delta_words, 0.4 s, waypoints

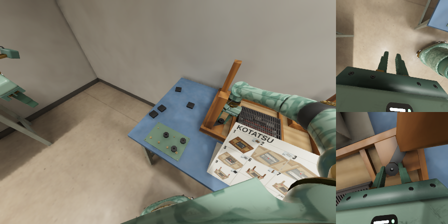R 334 567 410, -16 97 -20, -81 -1 59, 34. L -493 282 285, -10 98 19, 87 18 -46, 21. Base. Head -15 50. Camera 640, 0 77 64, 100 0 0

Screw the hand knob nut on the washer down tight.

R left 1 down 1 tipnear 1 cw 57 close 10 L right 0 B500500500
